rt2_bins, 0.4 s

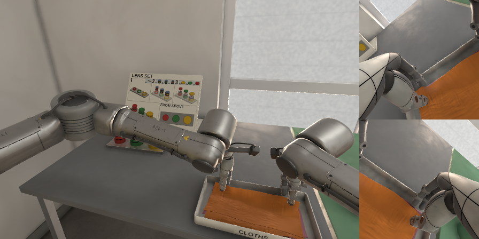R 657 -366 909, -15 -2 -99, 99 8 -15, 23, tips 15 30 135, 27 70 137, 7 70 135, -11 44 67. L 642 -184 909, -15 -2 -99, -99 -8 15, 21, tips 16 -33 135, 27 -69 137, 7 -71 136, -11 -45 66. Base. Camera 135 -263 1338, 84 36 -40, 39 -92 -2

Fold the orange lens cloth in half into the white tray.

0 128 128 139 128 127 128 120 128 125 128 127 131 127 128 134 128 128 128 129 129 128 138 128 127 128 121 127 132 128 127 124 127 128 125 128 128 129 130 128 128 128
